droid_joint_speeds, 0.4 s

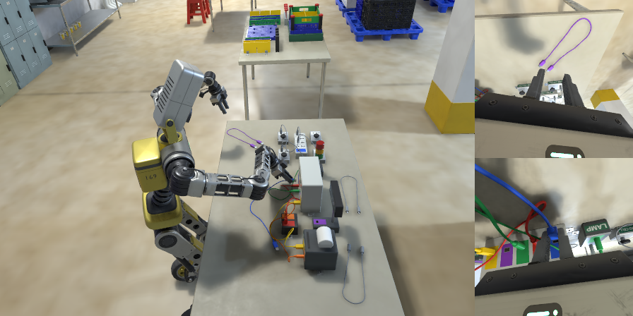R joints 71 9 -89 78 33 -85 94, 569 -30 48, 59 -22 -78, 34 94 0, 16. L joints 100 95 -81 116 91 -89 -15, 373 438 238, 33 0 -94, 54 82 19, 34. Torso joints 393. Base. Camera 31 -1271 1208, 18 78 -60, 96 -27 -7

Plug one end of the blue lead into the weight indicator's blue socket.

[0.01, 0.02, 0.01, -0.05, 0.01, 0.05, -0.05, 1.00, 0.00, 0.00, 0.00, 0.00, 0.00, 0.00, 0.00, 0.70, 0.000, 0.000, 0.000, 0.000]
